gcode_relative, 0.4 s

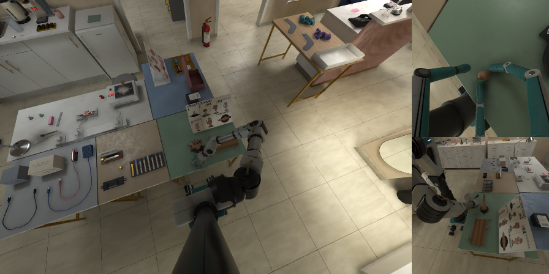R 319 -10 20, -3 56 -83, 20 -81 -56, 40, tips 0 -28 200, 23 12 200, -22 12 199. Base. Camera 31 -29 1234, 37 -13 -92, -34 -94 0

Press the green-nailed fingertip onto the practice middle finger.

G91 G1 X1.1 Y-1.0 Z-1.5 A-19.8 B-4.5 C22.8 S39.5
M100 (thumb) 0.0 0.9 0.0
